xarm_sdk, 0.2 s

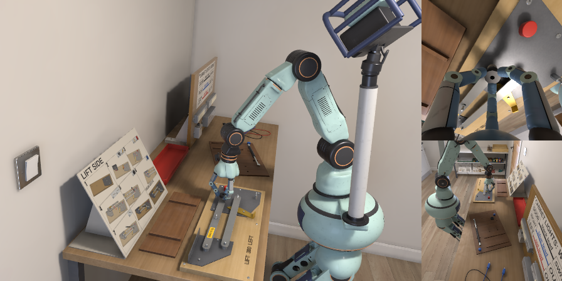R 379 152 58, 3 -1 -100, -99 -10 -3, 23, tips 0 -19 146, 17 10 146, -17 10 145. Base. Camera 247 1396 784, 15 -91 -38, -98 -20 9
arm.set_servo_cartesian([379.2, 152.3, 58.0, -178.2, -0.7, -84.5])
arm.set_gripper_position(138)
arm.move_thumb(0.0, -19.1, 145.5)
arm.move_index(17.3, 10.3, 145.6)
arm.move_middle(-16.5, 10.4, 145.3)
base.move(0.0, 0.0, 0.0)

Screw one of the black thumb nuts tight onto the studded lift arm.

arm.set_servo_cartesian([379.3, 152.4, 53.0, -178.2, -0.7, -84.5])
arm.set_gripper_position(50)
arm.move_thumb(0.0, -9.1, 141.2)
arm.move_index(1.4, 3.2, 137.6)
arm.move_middle(-2.0, 4.0, 137.5)
base.move(-0.1, 0.0, 0.0)
